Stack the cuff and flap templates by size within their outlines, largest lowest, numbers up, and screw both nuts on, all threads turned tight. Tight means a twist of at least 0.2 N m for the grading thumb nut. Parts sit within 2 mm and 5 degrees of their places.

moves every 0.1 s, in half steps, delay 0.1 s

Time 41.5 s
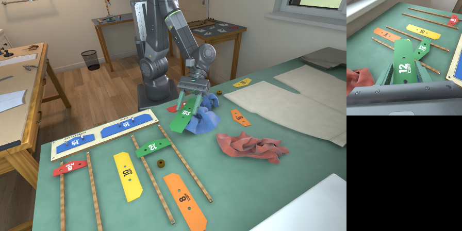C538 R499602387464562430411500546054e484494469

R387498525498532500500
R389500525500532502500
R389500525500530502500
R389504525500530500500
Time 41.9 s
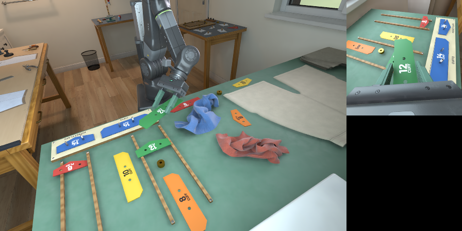C538 R474602392448561440425500566054e477493471

R391508526500532500500
R397514525500530500500
R404520522500528500500
R418526520500524502500
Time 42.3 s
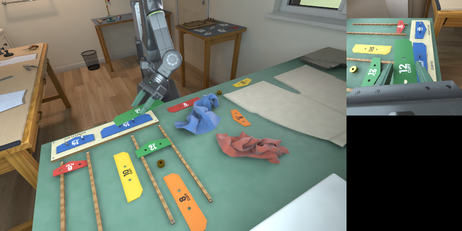C538 R451605398437562453441501581054e472492471

R434532515498520502500
R451534512500516500500
R467534510500512500500
R481526505
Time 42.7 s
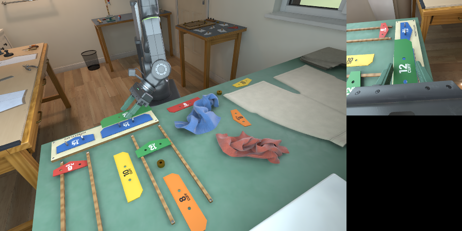C538 R438612401430562463453500588054e470494462

R488520502
R494510503
hold
hold
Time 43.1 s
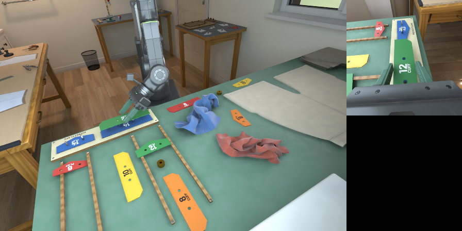C538 R436615401430561464454500589054e470496456

hold
hold
hold
R500500498
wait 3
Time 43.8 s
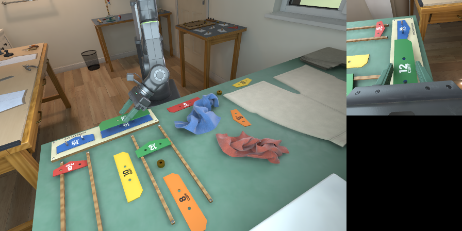C538 R436615401430561464454500589054e470496455

R502502502
R502506500500498500500
R502508500
R500510500
R500512500
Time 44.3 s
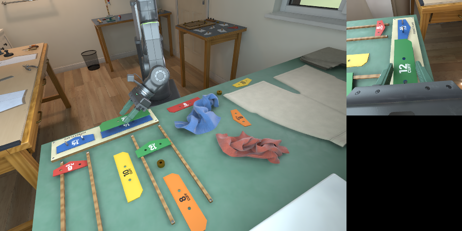C538 R436616401430561463454500589054e470496454

R500514502
R500514502
R500516500
R500520500
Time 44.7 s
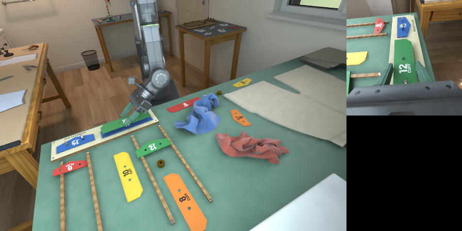C538 R436619401430561463454500589054e471498450

R500518500
R500512500
R500506500
hold
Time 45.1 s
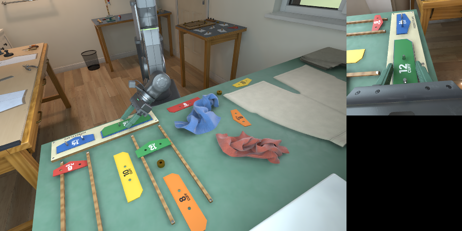C538 R436623401430561463454500589054e471500445

hold
hold
R500500500500500500511
hold
hold
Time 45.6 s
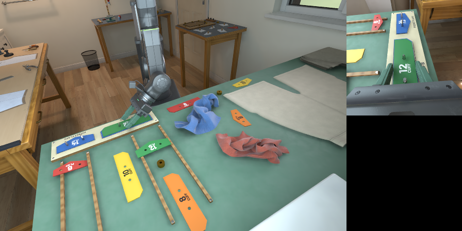C538 R436623401430561463454500589054e471500444

hold
hold
hold
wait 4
R502482500
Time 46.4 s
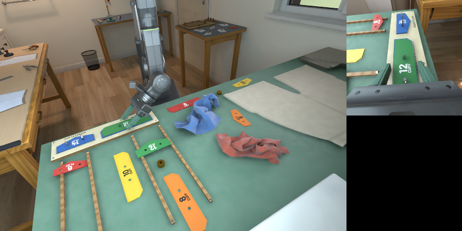C538 R436624401430561463454500589065e471500444

R504466497
R513450490500500498500
R523444478502500498504
R540450459502500498500
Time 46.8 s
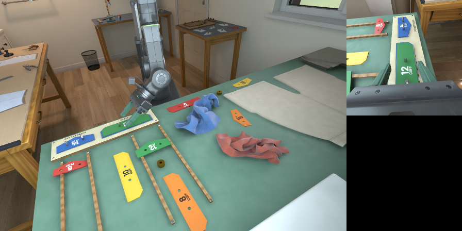C538 R437617400430561463454500589065e471497453

R555462442502500498500
R565478430502500498500
R567492428502500498500
R564504433
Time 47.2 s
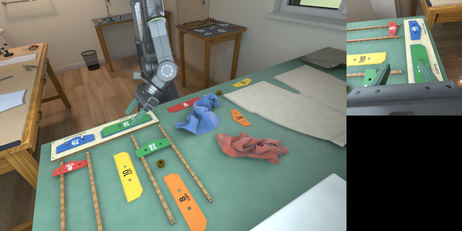C538 R448609388432563464454500589069e476496457

R559512440500500498500
R550518447499500496500
R541522457
R531524466
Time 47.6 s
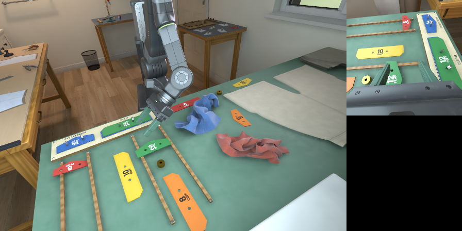C538 R461611375433565465454500589069e483501447

R522526476500500500500
R514522486
R509514492
R504506497500500498500
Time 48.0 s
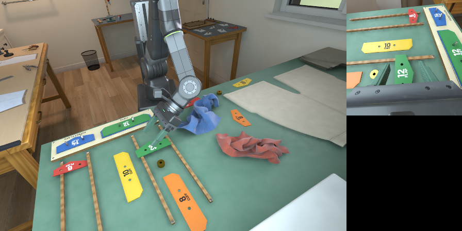C538 R467617369432565465454500589069e488505440

hold
hold
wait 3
R498498502
hold
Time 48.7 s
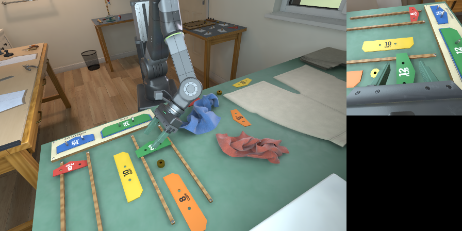C538 R467617368433566465454500589069e489506439

hold
R498512502
R499524504
R499528504
R498526502
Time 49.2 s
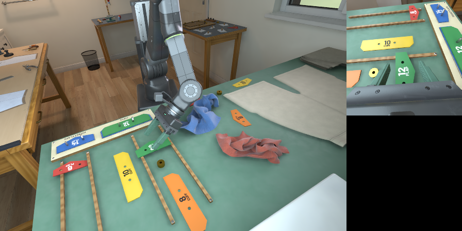C538 R467620369433566465454500589069e489507438

R500522502
R500516502
R498506502500500502500
hold
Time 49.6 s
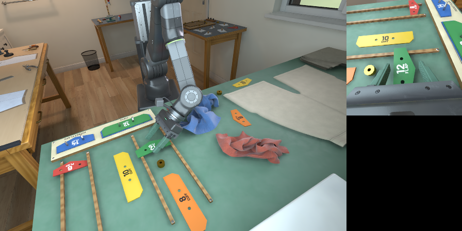C538 R467625369433566465454500589069e491509434

R500498502500500500500
R500498502500500498479
hold
R498498500500500500500
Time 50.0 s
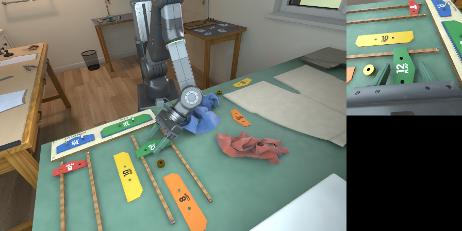C538 R467625369433565465454500589069e491510434

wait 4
R500500502500500500492
hold
hold
hold
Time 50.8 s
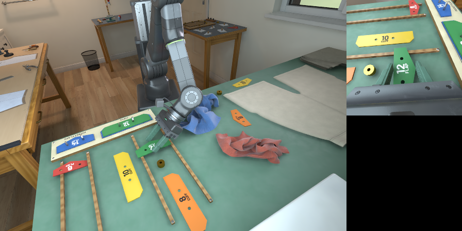C538 R467625369433565465454500589054e491510434

R496482503
R492462503
R474444504
R455438508
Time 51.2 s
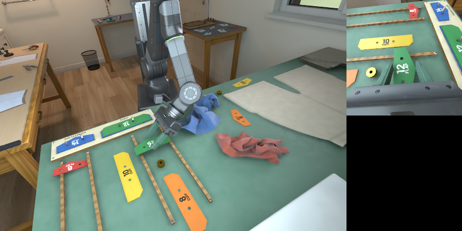C538 R466620369433565465454500589054e490507437

R427446510
R405460514
R391474516
R389486516
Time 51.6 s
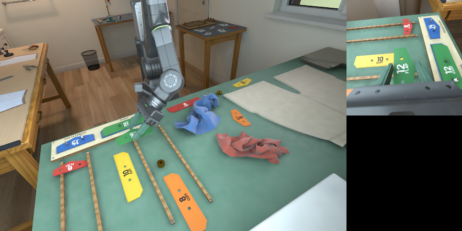C538 R449610371433566466454500589054e479501445

R389494514
R389498514
R389500516
R391500516
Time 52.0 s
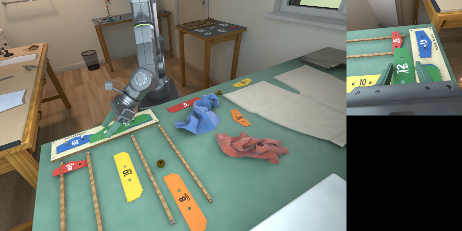C538 R425609374433566466454500589054e466498448

R395502515
R399506515
R411510513
R425514510498500500500
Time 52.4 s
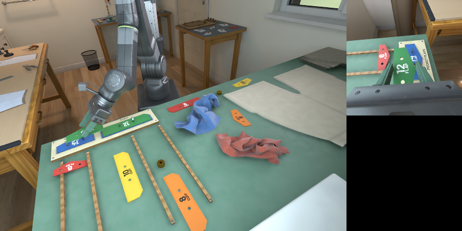C538 R402610377433566466454500589054e454498449

R442516508
R457518507
R470516505
R480514503
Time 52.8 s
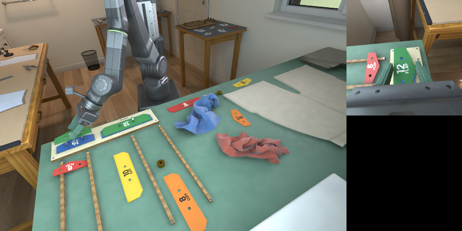C538 R390614378433565465454500589054e446500447

hold
R498500502
R502498502
hold
hold
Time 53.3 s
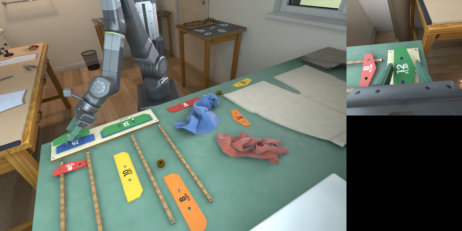C538 R388615379433565465454500589054e443501446

hold
hold
R504498499
hold
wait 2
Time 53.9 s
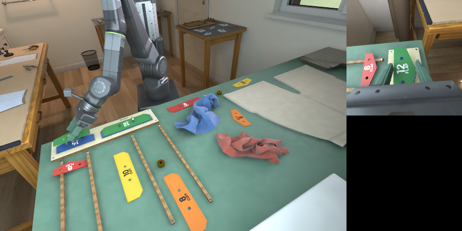C538 R388615378433565465454500589054e443501446

R500502502500498502500
R502508502
R502510502
R502508502
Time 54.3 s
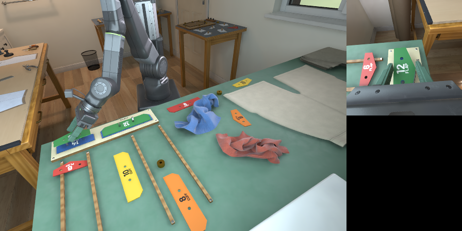C538 R389617378433565465453500589054e443502445

R500508502
R500512502
R502516502
R502516502
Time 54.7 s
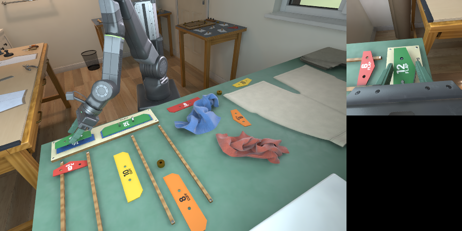C538 R389619378433565465454500589054e441503443

R500518502
R500518502498500500500
R502512502
R502506502
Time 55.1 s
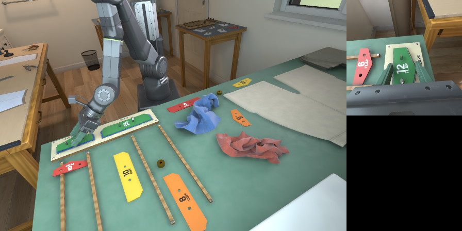C538 R389623378432564464454500589054e439505440

hold
hold
R500498502500500500500
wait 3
R502500500500500500511
hold
hold
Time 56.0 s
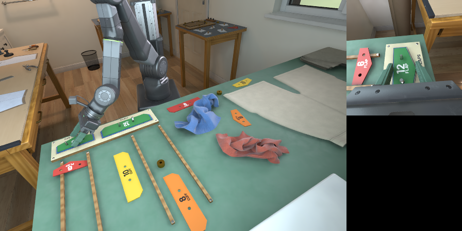C538 R389623378432564464454500589054e439505440

hold
hold
R500498502
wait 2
R502482500500498500500
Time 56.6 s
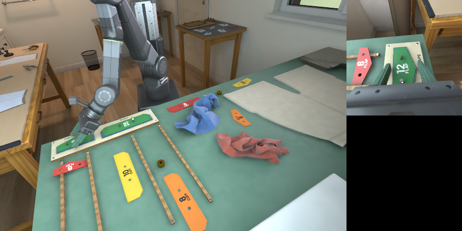C538 R389624378432564464454500589065e439505440

R508464497502496500500
R521452490504486497500
R533452480507474493500
R540460475509466492500
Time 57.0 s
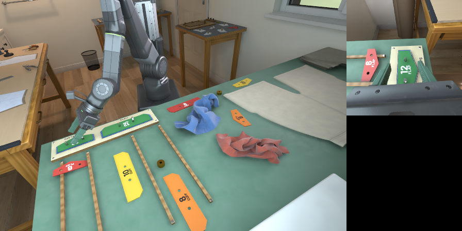C538 R391616377436566461447499585065e442502445

R548470470509464492500
R549480467509464494500
R551486467507464495500
R552492469507464493500
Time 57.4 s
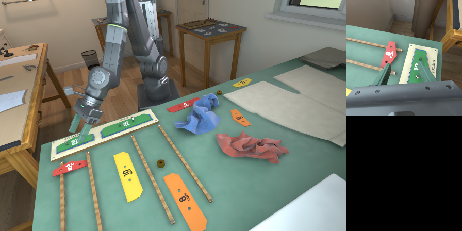C538 R401611370451572451426497568065e447498452

R552494471505464493500
R550494469503464495500
R548496472503464495500
R550498471503464495500
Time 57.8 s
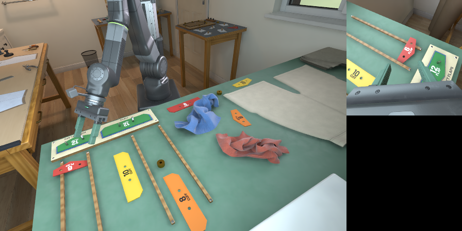C538 R412610363469576443411498545065e448497454

R550498471501464496500e508502488
R550498469499464496500e512504484
R552500471498462498500
R550500471496462499500
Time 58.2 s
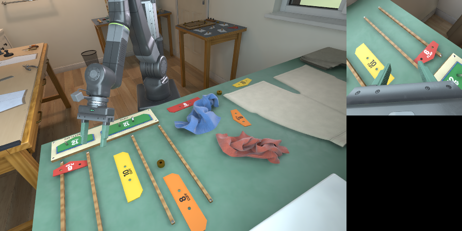C538 R423610357487577437402500520065e450498452

R550502471493464497500
R550504471491464497500
R550506471492464499500
R550506473492464499500
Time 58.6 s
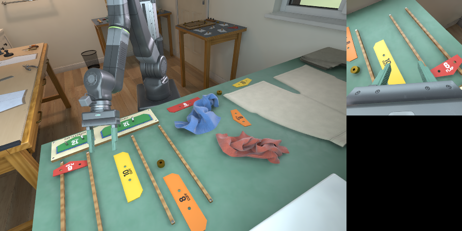C538 R434611350507574433400502492065e449499447

R550510473489464498500
R548514474487464496500
R548520474486466498500
R541522479488474498500
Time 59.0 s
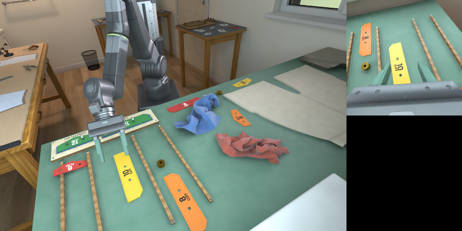C538 R444613344526568431406501466065e448503440

R532526485491482497500
R521524490496490499500
R513518494498496500500
R508508499
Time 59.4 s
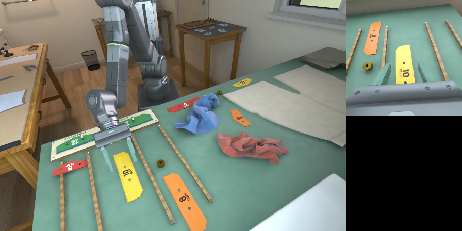C538 R450619341535564431411500455065e447508432

hold
R500498502
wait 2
R500508502
R500520502
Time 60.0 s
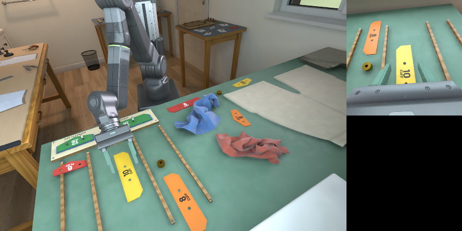C538 R451620340535564431411500455065e448508430

R500528502
R499526504500498500500
R501522504
R500514502
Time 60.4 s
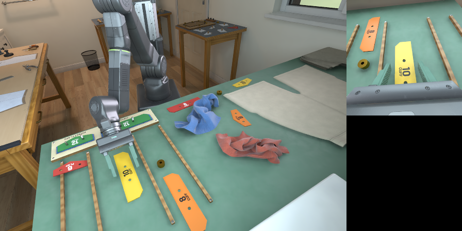C538 R451625340535564432411500454065e447511427

R500506502
hold
R500500502
R500500502500500500480
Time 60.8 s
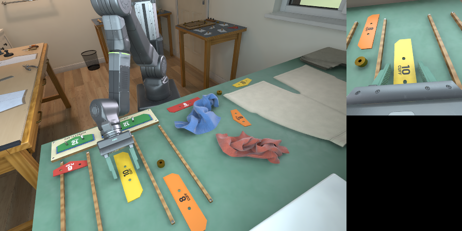C538 R451627341535564432411500454065e447512425

hold
hold
hold
hold
hold
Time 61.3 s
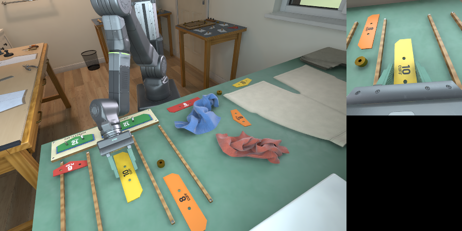C538 R451627341535564432411500454051e447512425

R502500502500502500492
hold
hold
hold
R500484502
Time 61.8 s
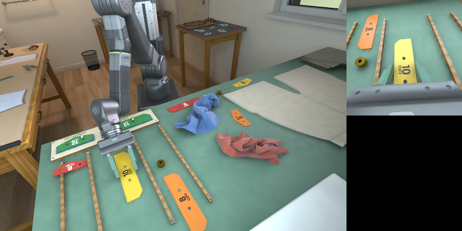C538 R451627341535564431411500455051e447512425

R500466502
R500444502
R500430502
R500428502
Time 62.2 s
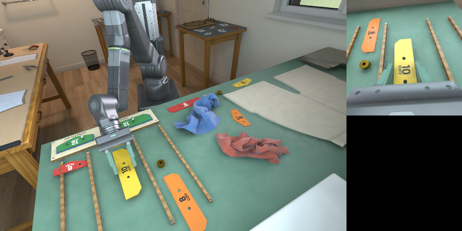C538 R451621341535564432411500455051e447509430

R500432502500498500500
R502442502
R502454502
R500472502
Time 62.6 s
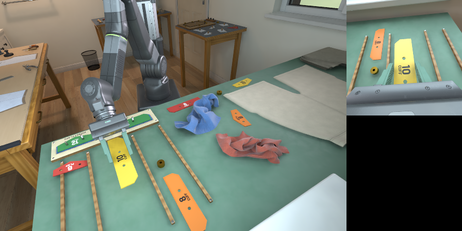C538 R451607341535564432411500454051e448503440

hold
hold
hold
B500498501
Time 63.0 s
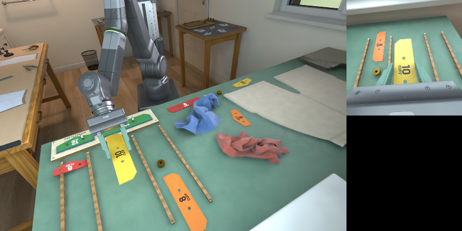C538 R451603341535564432411500454051e448502442

B499491504
B498480508
B498469512
B497460516
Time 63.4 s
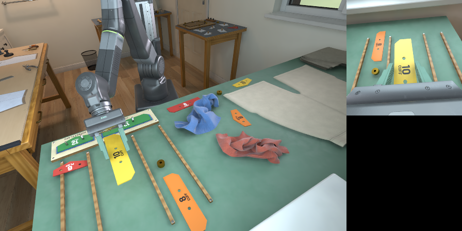C538 R448603340536564432412500453051e445502442

B496452519
B496445522
B496439524
B496435526
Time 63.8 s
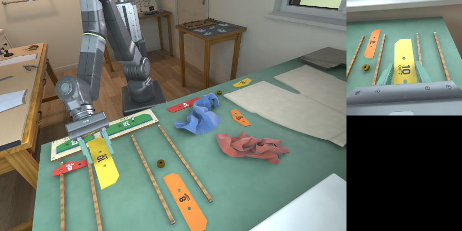C538 R436603337540564435415500447051e429502438

B496433527
B496433528
B496434527
B496436526
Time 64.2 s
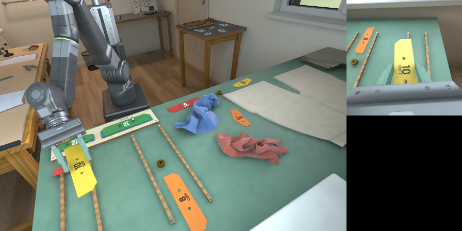C538 R421603331546564438420500441051e406502432

B496440524
B496446522
B496453519
B497462516
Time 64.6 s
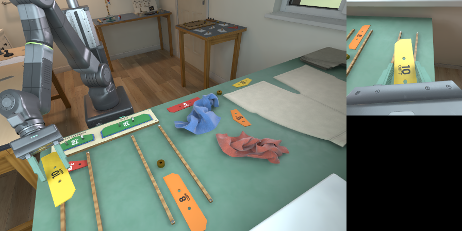C538 R408604325550564442424500435051e385502424

B498471512
B499481508
B499491503
hold
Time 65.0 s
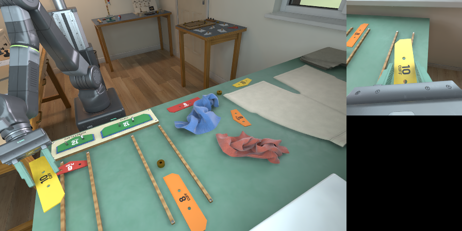C538 R403603322552564444426500433051e375502420

hold
hold
hold
hold
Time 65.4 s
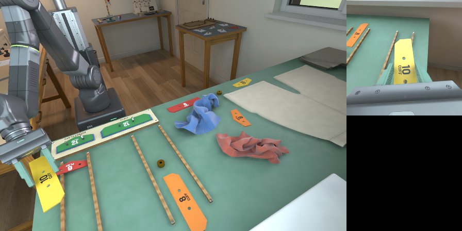C538 R403603322552564443426500433051e374502419

hold
R507500517
R516500536500496500500
R525502553500484500500
R533502563500470500500
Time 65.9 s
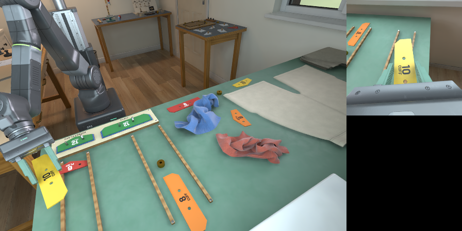C538 R404604326552564444427500432051e375501421

R539504579500460500500
R543506590500454500500
R549506599500450500500
R550506605502448500500
